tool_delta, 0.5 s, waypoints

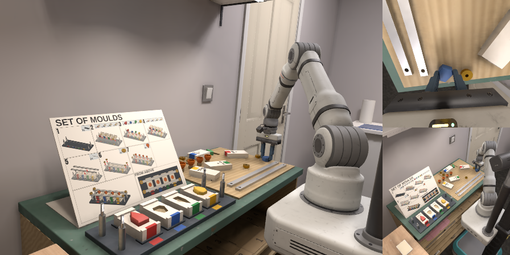R 395 376 1350, 0 100 0, -73 0 68, 33. Base. Camera 1286, 1 18 98, 100 -6 0

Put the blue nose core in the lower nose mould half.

R539496457500500507496 B500500500
